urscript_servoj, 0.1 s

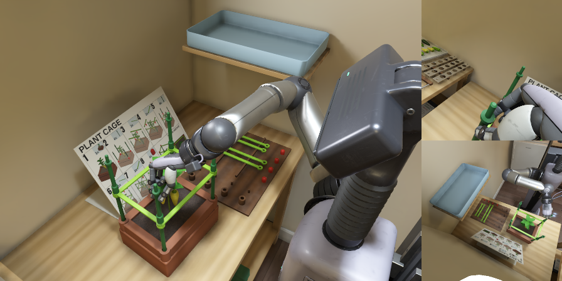R joints 118 43 89 125 -100 -63 97, 425 56 1100, 0 48 -88, 100 6 3, 1, tips 12 28 104, 13 46 106, 5 37 59, -8 31 53. Torso joints 737. Base. Camera 87 392 1657, 39 -65 -65, -85 -52 1
servoj([2.0648, 0.7574, 1.5616, 2.1881, -1.7401, -1.1002, 1.6879])
rq_move(252)
set_thumb([0.012, 0.028, 0.104])
set_index([0.013, 0.046, 0.106])
set_middle([0.005, 0.037, 0.059])
set_ring([-0.008, 0.031, 0.053])
set_torso([0.737])
set_base([0.000, 0.000, 0.0000])

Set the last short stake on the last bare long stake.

servoj([2.0586, 0.7596, 1.5525, 2.1968, -1.7559, -1.0931, 1.6977])
rq_move(255)
set_thumb([0.014, 0.038, 0.102])
set_index([0.015, 0.037, 0.103])
set_middle([0.005, 0.037, 0.060])
